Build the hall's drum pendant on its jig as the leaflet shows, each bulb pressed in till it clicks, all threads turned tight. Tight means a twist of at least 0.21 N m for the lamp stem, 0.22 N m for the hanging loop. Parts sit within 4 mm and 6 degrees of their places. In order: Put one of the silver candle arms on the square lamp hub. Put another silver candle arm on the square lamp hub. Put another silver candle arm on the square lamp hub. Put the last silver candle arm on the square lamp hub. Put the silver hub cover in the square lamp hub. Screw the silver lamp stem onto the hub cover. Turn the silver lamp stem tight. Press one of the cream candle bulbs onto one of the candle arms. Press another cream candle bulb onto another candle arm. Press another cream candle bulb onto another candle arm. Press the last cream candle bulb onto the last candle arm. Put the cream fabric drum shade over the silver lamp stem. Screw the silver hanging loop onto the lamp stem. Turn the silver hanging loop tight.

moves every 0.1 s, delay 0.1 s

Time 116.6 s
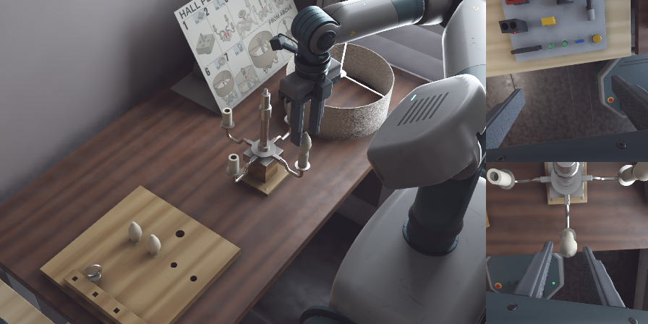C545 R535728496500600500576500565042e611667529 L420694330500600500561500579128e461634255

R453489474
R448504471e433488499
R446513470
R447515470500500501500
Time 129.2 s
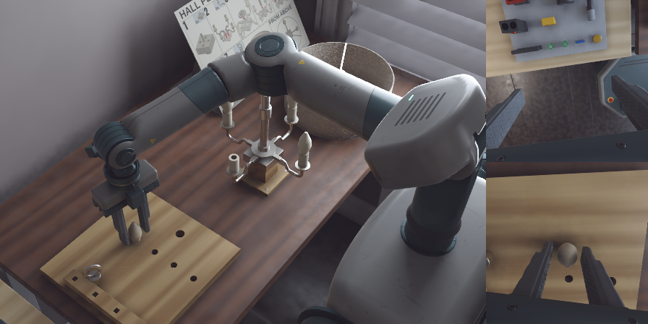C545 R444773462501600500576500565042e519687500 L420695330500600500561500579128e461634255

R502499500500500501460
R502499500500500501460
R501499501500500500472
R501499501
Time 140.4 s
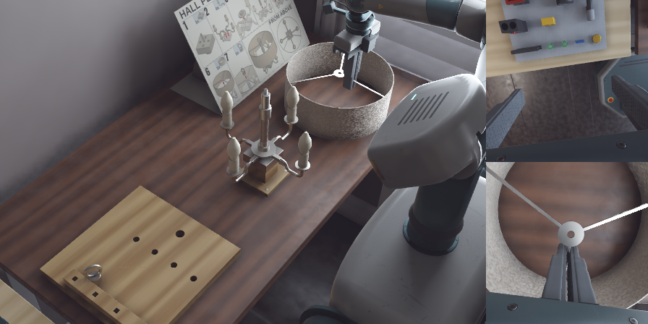C545 R573760575500600500569500573003e639683522 L420694330500600500561500579128e461634255

R500474499
R500455499e500489499
R501441499
R500432499
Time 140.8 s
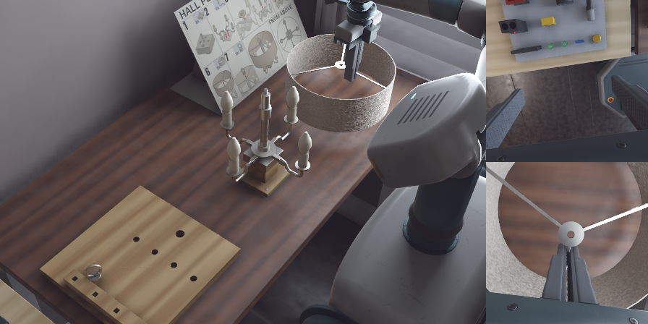C545 R573748575500600500569500573003e640680522 L420694330500600500561500579128e461633255

R500429499
R500429498
R499429497500501500500
R494432489500504500500e486480504
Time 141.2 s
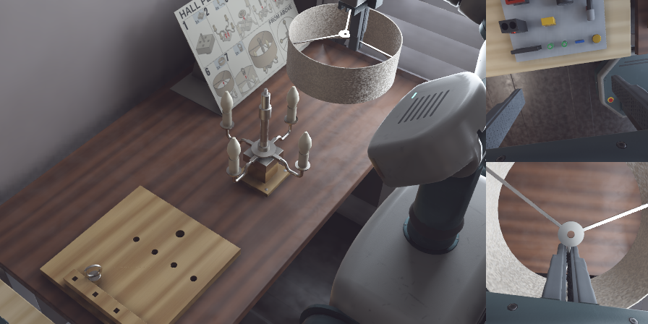C545 R572724575500600500569500572003e637675523 L420694330500600500561500579128e461633255

R487437479500507500500e485480504
R478446466500511499500e485480503
R471456457500515499500
R466464450500517500500
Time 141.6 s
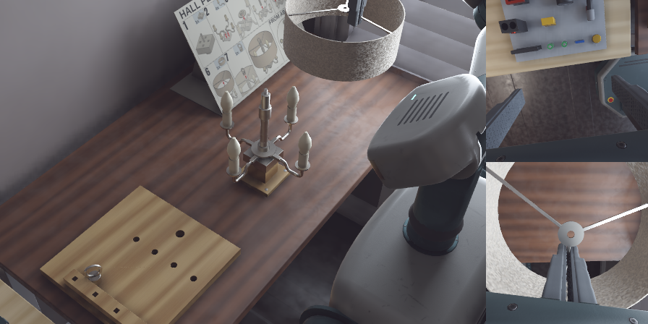C545 R566705565500600500577500564003e633669524 L420694330500600500561500579128e461634255

R464468447500518500500
R463470446500518501500
R463471446499519500500e477477503
R463471446499519500500e477468500
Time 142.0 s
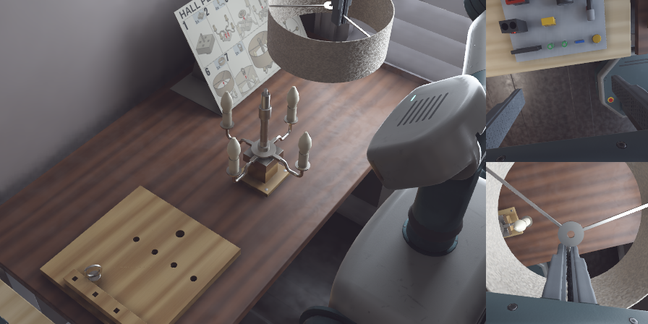C545 R553694548500600501589500545003e627663525 L420694330500600500561500579128e461634255

R463470446499519500500e477458496
R463470446500518501500e476457494
R464470446500518501500e473458493
R464471446500519501500e471455490
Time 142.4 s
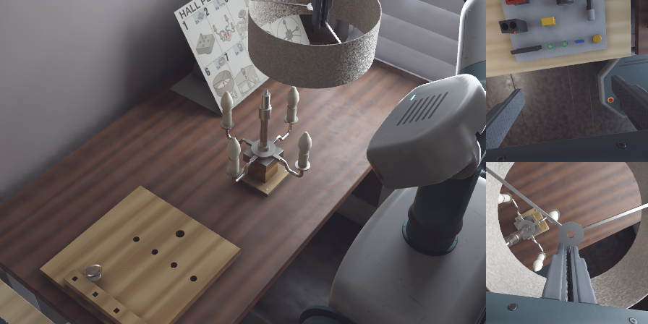C545 R540684530500600501597500524003e618649523 L420694330500600500561500579128e461634255

R464471446499519500500e468455488
R463472446499519500500e465457486
R464476447499518501500e464462486
R468494453500516501500
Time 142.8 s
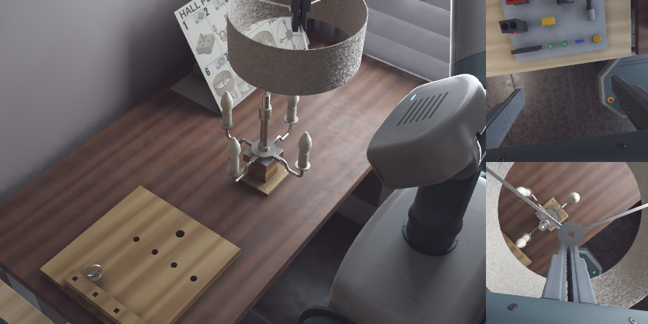C545 R527675512500600500600500501003e607634519 L420695330500600500561500579128e461634255

R474516462500513501500
R484537476500509500500
R493550488499504500500
R499556496
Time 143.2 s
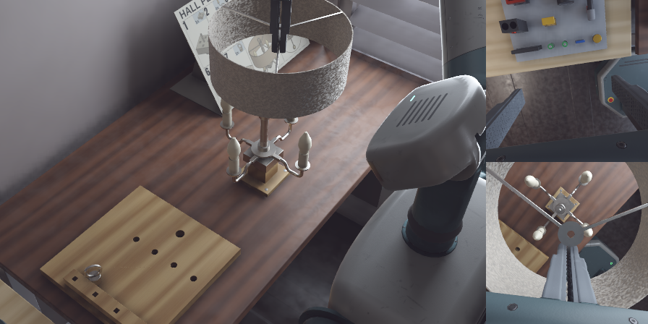C545 R519684502501600501599500488003e601633519 L420695329500600500561500579128e461634255

R501556500
R502548500e501519509
R502537499
R501521499
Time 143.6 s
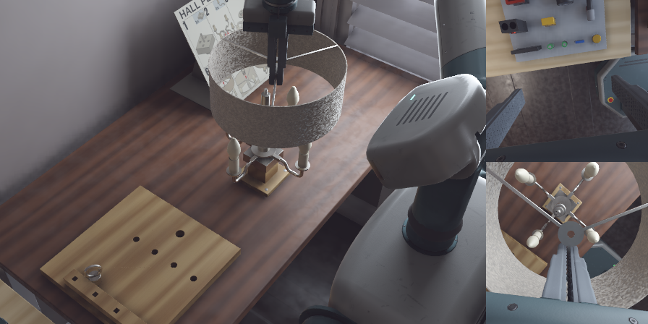C545 R519702502500600500599500489003e602640523 L420694330500600500561500579128e461634255

R501509499
hold
hold
R501499500
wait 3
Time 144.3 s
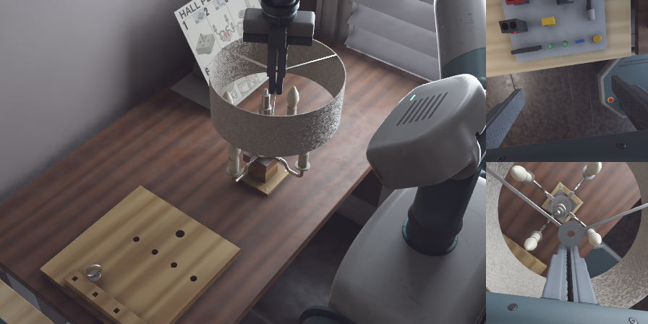C545 R519705502500600500599500489003e602641523 L420694330500600500561500579128e461634255

R502499500
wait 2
R497507504
R491517507
R487528511
R486533511
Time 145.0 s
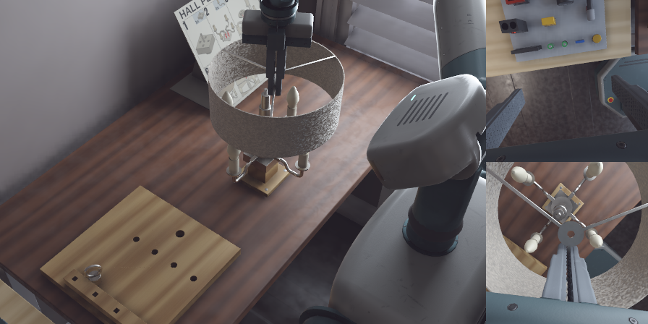C545 R518708503500600500599500489003e599644524 L420694330500600500561500579128e461634255

R490529508501501501500
R496522504
R500514501
R502509500500500500500
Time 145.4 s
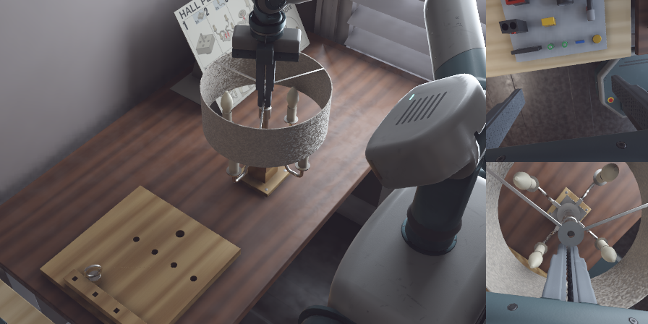C545 R514718506500600500599500488003e597648526 L420694330500600500561500579128e461634255

R501505500
hold
hold
hold
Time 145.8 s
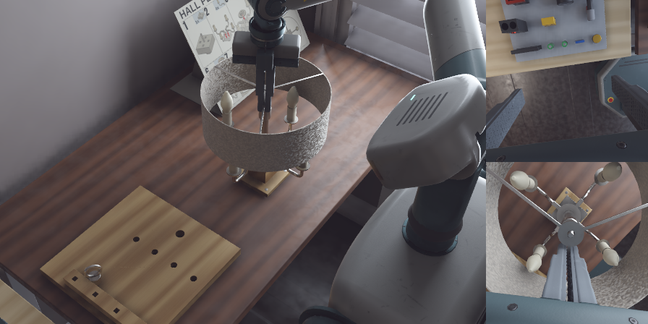C545 R514720506500600500599500488003e597648526 L420694330500600500561500579128e461634255

hold
R501503499
R501507499500500500515e499500500
R502507500
hold
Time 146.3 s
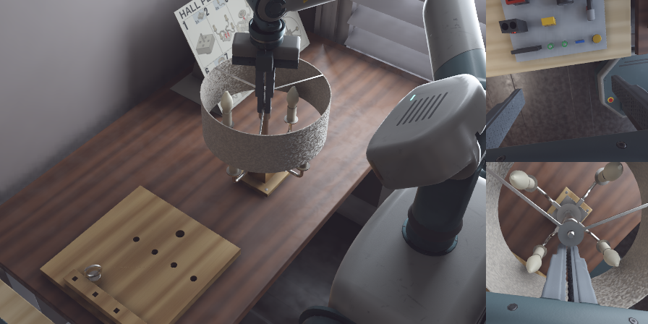C545 R514722506500600500599500488018e597648526 L420694330500600500561500579128e461634255

hold
R501498499
R501489499
R501476499
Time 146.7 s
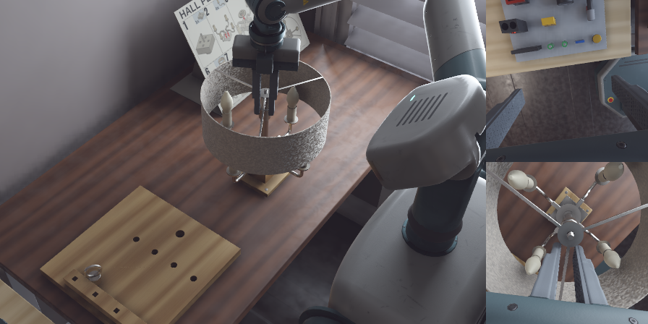C545 R514722506500600500599500488018e597648526 L420694330500600500561500579128e461634255

R499458499500499500500
R495447496500496501500
R483453484500487500500e479475490
R469470472500477500500e461478489
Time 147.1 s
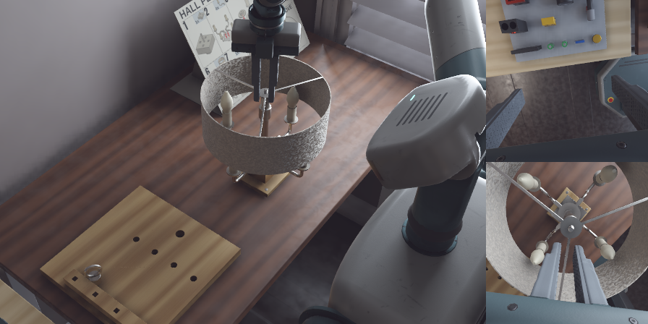C545 R513708505500600500600500491018e595642524 L420694330500600500561500579128e461634255

R457492463500469499500
R452509460500466500503
R451518458500464500500
R451521458500464501500
